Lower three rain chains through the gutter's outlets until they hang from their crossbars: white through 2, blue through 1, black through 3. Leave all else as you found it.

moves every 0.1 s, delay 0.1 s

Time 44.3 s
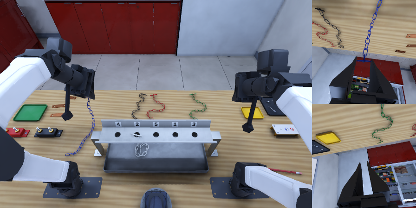C550 R577617356500571570400500500018 L431620361518586548403508521039 E500550

L500435482527508495500
L499442484525508496500
L499452485521507497500
L499458488519507497500
L500467490516506497500
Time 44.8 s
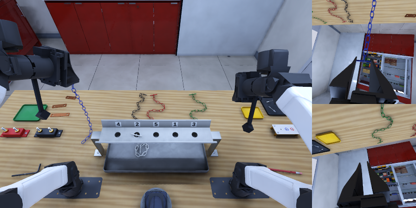C550 R577617356500571570400500500018 L430591355530558576407502536039 E500550

L501474492513505498500
L502479494510504499500
L503481496508504499500
L504481497507505499500
L505478497507506500500
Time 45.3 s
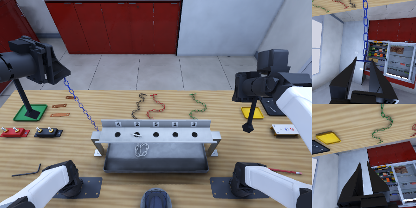C550 R577617356500571570400500500018 L430579351537542583409498541039 E500550

L507473496507508500500
L509467494508509500500
L513458492509511500500
L515451490511514500500
L519444489512516500500
